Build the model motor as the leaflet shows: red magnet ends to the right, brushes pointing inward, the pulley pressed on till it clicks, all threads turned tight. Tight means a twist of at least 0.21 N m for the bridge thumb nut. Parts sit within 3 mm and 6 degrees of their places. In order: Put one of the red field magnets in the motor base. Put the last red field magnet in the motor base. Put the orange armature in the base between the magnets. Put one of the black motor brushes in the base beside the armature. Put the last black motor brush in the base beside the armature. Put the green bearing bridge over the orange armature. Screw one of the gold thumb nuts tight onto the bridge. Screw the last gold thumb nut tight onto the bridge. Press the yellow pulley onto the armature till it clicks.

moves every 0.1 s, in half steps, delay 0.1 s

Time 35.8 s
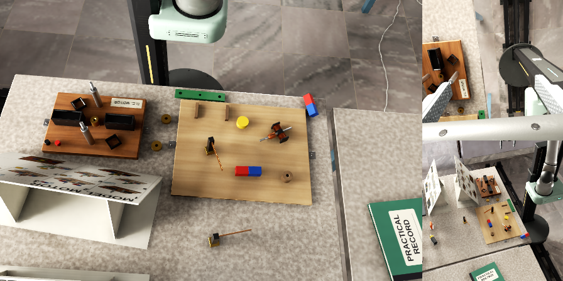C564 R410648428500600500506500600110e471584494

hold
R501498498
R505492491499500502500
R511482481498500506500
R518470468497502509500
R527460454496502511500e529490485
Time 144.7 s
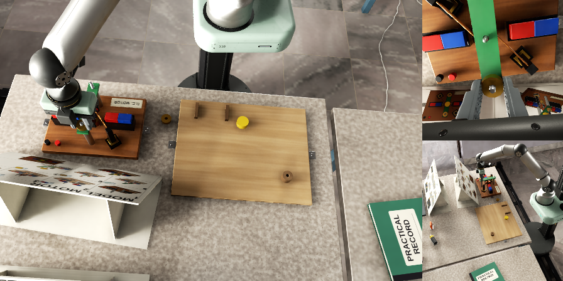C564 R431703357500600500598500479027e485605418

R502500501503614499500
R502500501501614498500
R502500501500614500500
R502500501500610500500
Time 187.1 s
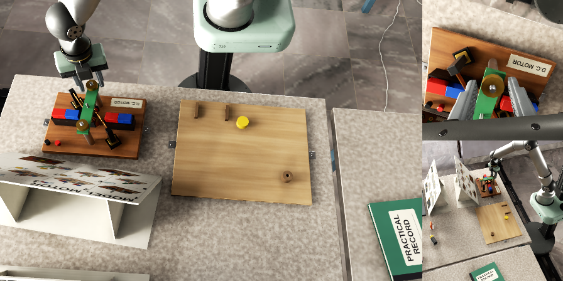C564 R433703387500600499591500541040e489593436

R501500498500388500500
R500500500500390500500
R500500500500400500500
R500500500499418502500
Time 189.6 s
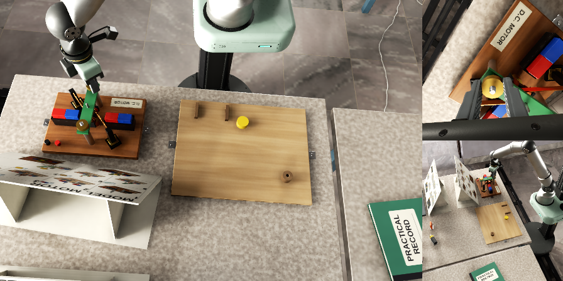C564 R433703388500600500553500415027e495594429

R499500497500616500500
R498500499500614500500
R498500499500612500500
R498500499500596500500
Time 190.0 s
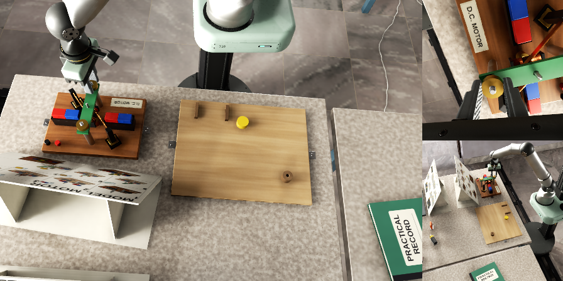C564 R433703387500600500468500405027e499595423

R498500499500574500500
R498500499500550500500
R498500499500532500500
R498500499500524500500
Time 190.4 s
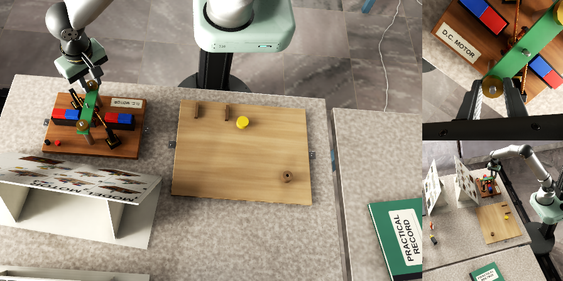C564 R433703387500600500426500433027e502596419

R498500499500522500500
R498500499500522500500
R500500500500522500500
R500500500500522500500
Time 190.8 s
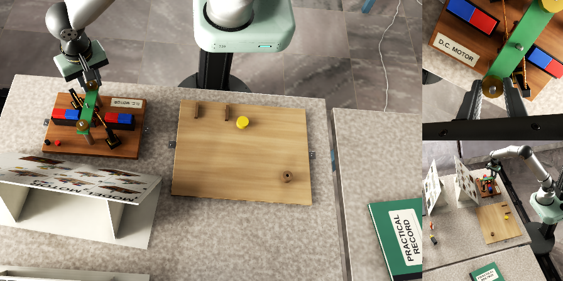C564 R433703387500600500415500447027e503597418

R500500500500522500500
R500500500500522500500
R500500500500522500500
R500500500500522500500
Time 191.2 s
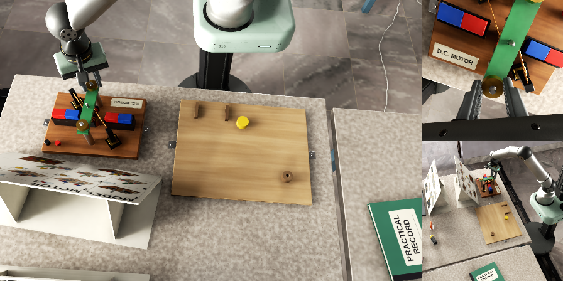C564 R433703387500600500407500462027e504598416

R500500500500522500500
R500500500500522500500
R500500500500522500500
R500500500500522500500
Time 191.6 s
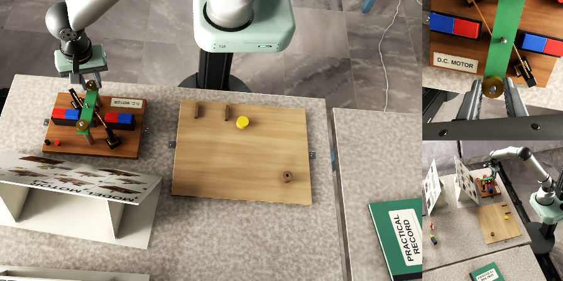C564 R433703387500600500402500479027e505598415

R500500500500522500500
R500500500500524500500
R500500500500524500500
R500500500500524500500
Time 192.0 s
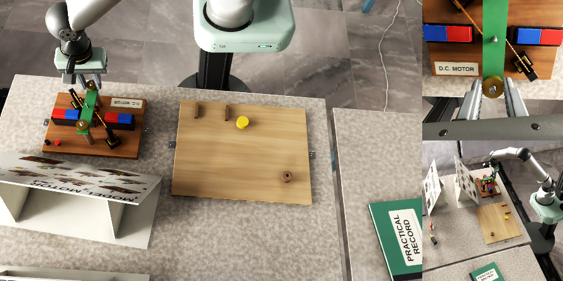C564 R433703387500600500400500496027e506599414

R500500500500522500500
R500500500500494500500
hold
hold
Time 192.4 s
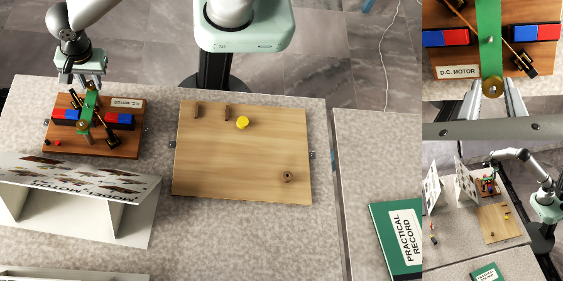C564 R433703387500600500400500500027e507599413

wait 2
R500500500500506500500
R500500500500514500500
R500500500500518500500
R500500500500516500500
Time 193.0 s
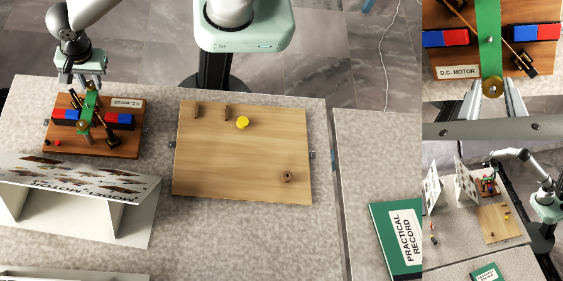C564 R433703387500600500400500504027e507600413

R500500500500510500500
hold
hold
R500500500500504500516
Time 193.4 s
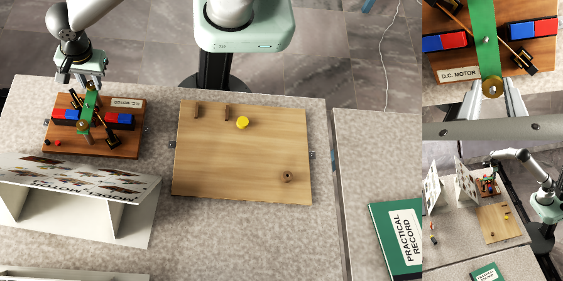C564 R433703387500600500401500510027e507600412

hold
R500500500500502500500
hold
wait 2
R502474501
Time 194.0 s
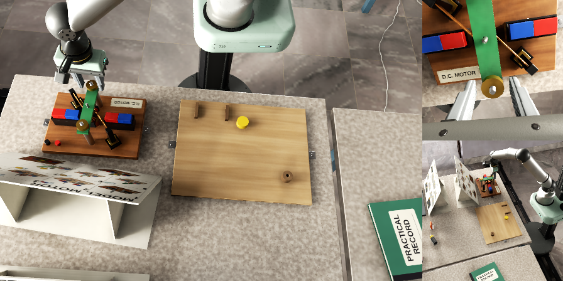C564 R433704387500600500401500512043e507600412

R509450499500498500517
R539446497500490500500
R572456493500482500500
R601482491500478500500
